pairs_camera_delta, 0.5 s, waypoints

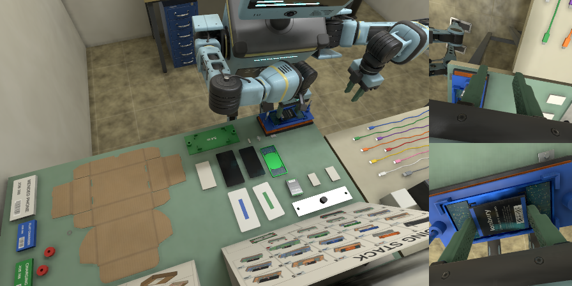R 305 -127 1026, 0 52 85, -96 25 -16, 72. L 517 -184 929, 0 53 85, 28 82 -51, 36. Base. Camera 867, 0 -52 -85

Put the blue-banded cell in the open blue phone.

R: position x=-1 y=+2 z=+5 rotation rx=-0.1 ry=+0.0 rz=-0.5 grip=-5 | L: position x=+0 y=+0 z=+0 | base forward=+0 left=+0 turn_left=+0.0
